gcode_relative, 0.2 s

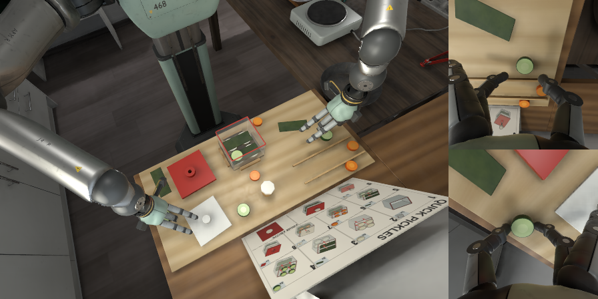R 546 -325 29, 2 2 -100, 68 74 3, 38, tips 0 -30 145, 23 103 129, 0 26 147, -23 100 131. L 547 301 81, -2 -4 -100, 8 100 -5, 52, tips 0 36 145, 23 -100 131, 0 -34 147, -23 -100 131. Base. Camera 778 -137 761, -43 11 -90, 44 89 -10

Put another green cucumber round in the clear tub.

T1 G91 G1 X0.0 Y0.0 Z0.0 A0.1 B0.0 C0.0 S23.2
T1 M100 (thumb) 0.0 -2.6 -0.3
T1 M100 (index) 0.0 -3.7 2.6
T1 M100 (middle) 0.0 -2.0 -0.8
T1 M100 (ring) 0.0 -3.1 2.9
T2 G91 G1 X0.0 Y0.0 Z0.0 A0.0 B0.0 C0.0 S52.2
